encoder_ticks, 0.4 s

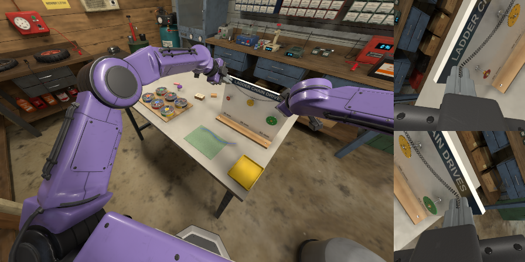R joints 144 32 44 106 -89 -62 39, 635 -178 1088, 80 -11 -59, 45 -54 71, 4. L joints 130 5 23 58 30 -39 -105, 752 63 1088, 59 -55 -59, -70 2 -71, 4. Torso joints 679. Base. Camera 126 24 1394, 64 20 -74, 30 -95 0
3692,2414,2554,3250,1040,1339,2496,4,3530,2109,2310,2703,2387,1608,853,4,679,0,0,2048

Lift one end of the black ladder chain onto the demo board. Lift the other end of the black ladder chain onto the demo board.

3681,2411,2542,3264,1008,1349,2526,4,3521,2117,2317,2724,2382,1636,827,4,679,0,0,2048
